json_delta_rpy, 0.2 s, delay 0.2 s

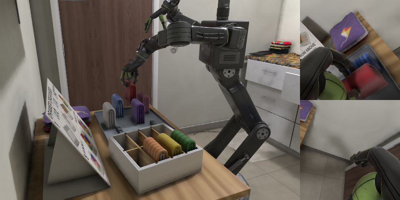R 364 -189 425, 0 0 -100, 100 0 0, 96, tips 15 -12 123, 21 106 124, 4 106 125, -13 107 122, -28 104 102. L 527 113 170, 0 0 -100, -95 -32 0, 29, tips 15 -25 124, 24 -70 125, 6 -69 125, -10 -41 57, -22 -41 52. Base. Camera 507 1311 488, -7 -94 -32, -100 7 0

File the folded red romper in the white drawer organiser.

{"right": {"position": {"x": 0.2, "y": -0.6, "z": -0.1}}, "left": {"position": {"x": -1.2, "y": 24.2, "z": 36.1}, "rotation": {"roll": 0.0, "pitch": -0.1, "yaw": 0.3}, "grip": 0.14, "middle": {"middle_x": 0.0, "middle_y": 1.5, "middle_z": -0.2}, "ring": {"ring_x": -0.3, "ring_y": -1.2, "ring_z": -0.5}}}
